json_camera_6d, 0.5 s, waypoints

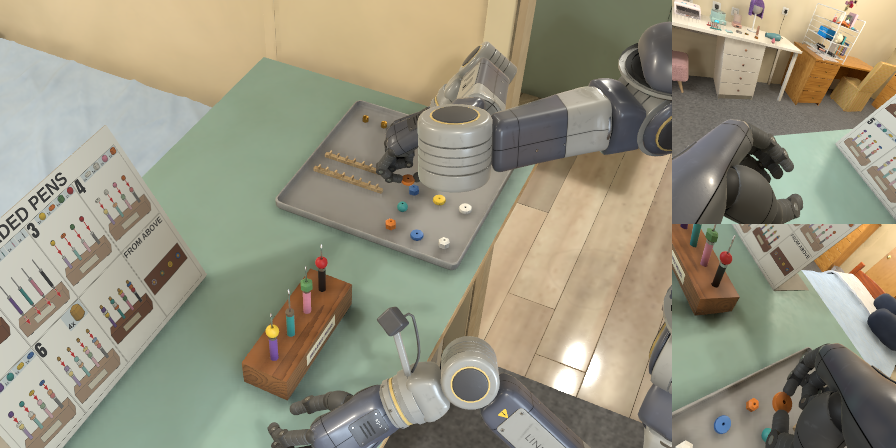R 118 -70 1506, 0 71 70, -100 5 -6, 8, tips 18 31 106, 18 62 108, 6 45 66, -10 41 59, -22 41 53. L -58 243 1115, -68 9 73, 56 -58 59, 25, tips 15 -27 124, 21 -66 125, 4 -67 125, -12 -67 122, -27 -69 109. Base. Camera 1111, 0 -72 -70
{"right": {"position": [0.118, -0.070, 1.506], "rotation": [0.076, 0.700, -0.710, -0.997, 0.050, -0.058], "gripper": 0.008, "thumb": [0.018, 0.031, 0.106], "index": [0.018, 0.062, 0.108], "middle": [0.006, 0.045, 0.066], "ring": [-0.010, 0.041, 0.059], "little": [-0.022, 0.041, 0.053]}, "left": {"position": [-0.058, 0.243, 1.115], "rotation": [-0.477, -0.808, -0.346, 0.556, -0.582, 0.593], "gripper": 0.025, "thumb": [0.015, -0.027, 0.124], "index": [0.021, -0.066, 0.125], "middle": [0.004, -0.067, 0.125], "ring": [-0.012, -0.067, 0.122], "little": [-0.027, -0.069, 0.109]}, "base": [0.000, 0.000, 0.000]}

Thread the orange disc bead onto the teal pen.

{"right": {"position": [0.052, -0.038, 1.406], "rotation": [0.090, 0.696, -0.713, -0.996, 0.062, -0.065], "gripper": 0.000, "thumb": [0.018, 0.034, 0.105], "index": [0.019, 0.058, 0.106], "middle": [0.006, 0.044, 0.066], "ring": [-0.010, 0.042, 0.059], "little": [-0.021, 0.041, 0.053]}, "left": {"position": [-0.058, 0.243, 1.114], "rotation": [-0.476, -0.809, -0.346, 0.556, -0.581, 0.594], "gripper": 0.025, "thumb": [0.015, -0.027, 0.124], "index": [0.021, -0.067, 0.125], "middle": [0.004, -0.067, 0.125], "ring": [-0.012, -0.067, 0.122], "little": [-0.027, -0.069, 0.109]}, "base": [0.000, 0.000, 0.000]}
